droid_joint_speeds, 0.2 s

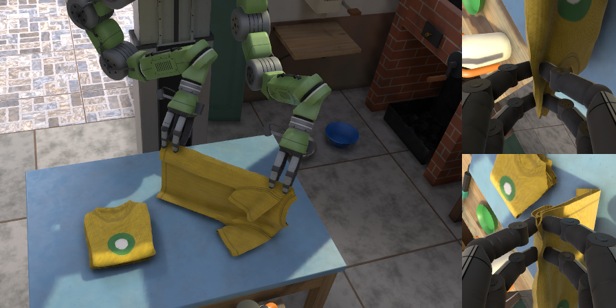R joints -39 -48 70 98 84 139 12, 395 -153 188, 46 -45 -77, -54 54 -64, 0, tips 17 -6 147, 18 10 146, -18 10 147, -18 -6 148. L joints -2 1 44 77 62 -110 -1, 620 71 188, 45 -45 -77, -54 54 -64, 0, tips 19 5 147, 18 -11 147, -18 -7 148, -18 10 147. Torso joints 708. Base. Camera 1344 -433 1096, -65 32 -68, 37 93 8

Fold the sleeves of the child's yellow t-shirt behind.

[0.00, 0.00, 0.00, 0.00, 0.00, 0.00, 0.00, 1.00, 0.000, 0.000, 0.000, 0.000, 0.000, 0.000, 0.000, 0.000, 0.000, 0.000, 0.000, 0.000, 0.00, 0.00, 0.00, 0.00, 0.00, 0.00, 0.00, 1.00, 0.000, 0.000, 0.000, 0.000, 0.000, 0.000, 0.000, 0.000, 0.000, 0.000, 0.000, 0.000, 0.000, 0.000, 0.000, 0.00]
